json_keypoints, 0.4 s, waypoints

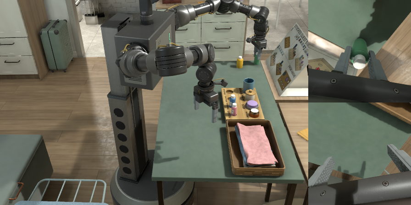R 411 -259 193, 0 0 -100, 80 -60 0, 110. L 529 616 58, 0 0 -100, -57 82 0, 34. Base. Camera 696 -1444 1081, -34 76 -56, 93 37 -6
{"right": {"points": [411.1, -258.7, 312.9, 359.4, -220.1, 192.8, 463.1, -297.8, 193.1]}, "left": {"points": [529.1, 616.7, 177.8, 513.6, 638.2, 57.7, 544.3, 594.2, 57.8]}, "base": [0.0, 0.0, 0.000]}

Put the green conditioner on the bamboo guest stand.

{"right": {"points": [410.9, -258.6, 313.0, 359.3, -220.0, 192.9, 462.9, -297.7, 193.2]}, "left": {"points": [526.7, 602.5, 226.7, 511.8, 623.5, 106.7, 541.6, 581.6, 106.7]}}
